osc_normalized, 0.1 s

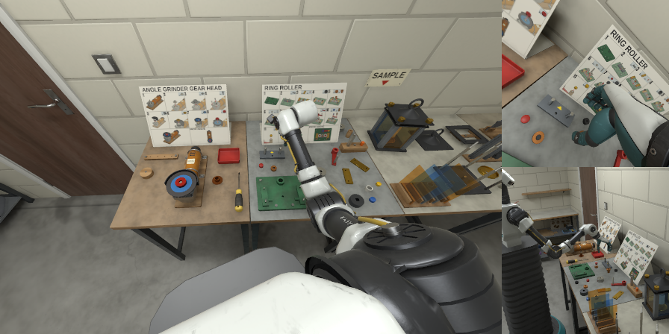R 555 -389 156, -1 0 -100, 96 -27 -1, 63, tips 15 8 124, 21 86 125, 4 86 125, -12 87 122, -27 88 109. Base. Head -22 52. Camera 61 -33 701, 57 -23 -79, -38 -93 0

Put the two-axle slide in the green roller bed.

[0.051, 0.029, -0.148, -0.003, 0.002, -0.031, -0.32, 0.000, 0.000, 0.000, 0.000, 0.000, 0.000, 0.000, 0.000, 0.000, 0.000, 0.000, 0.000, 0.000, 0.000, 0.000, 0.000, 0.000, 0.000, 0.000, 0.000]
